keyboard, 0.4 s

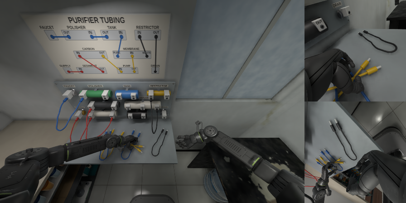R 143 596 285, -100 -8 -3, -8 100 -4, 14, tips 14 20 90, 14 59 91, 5 36 62, -8 34 56, -18 33 50. L -124 717 301, 33 92 -22, -55 0 -83, 14, tips 14 -21 90, 14 -59 92, 6 -36 62, -8 -34 55, -18 -33 50. Base. Head 0 44. Camera 747, 0 69 72, 100 0 0

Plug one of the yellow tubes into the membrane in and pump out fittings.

R> x1 L> d13 f5 s10 i2 e1 j3
